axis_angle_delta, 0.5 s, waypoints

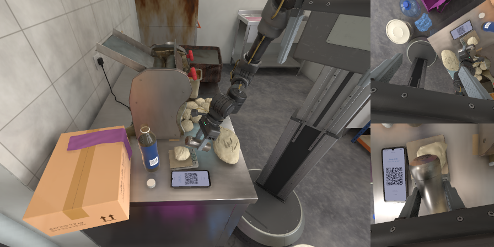R 396 -341 87, 38 -20 -90, -57 -82 -6, 44. L 452 -66 538, 0 0 -100, 0 -100 0, 110. Camera 805 -42 650, -55 -51 -66, -69 73 1

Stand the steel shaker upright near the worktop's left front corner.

right position: 1.7 12.1 0.5; rotation: -0.23 -0.96 0.17 34.8; gripper: 3.4
left position: 0.0 -0.1 0.0
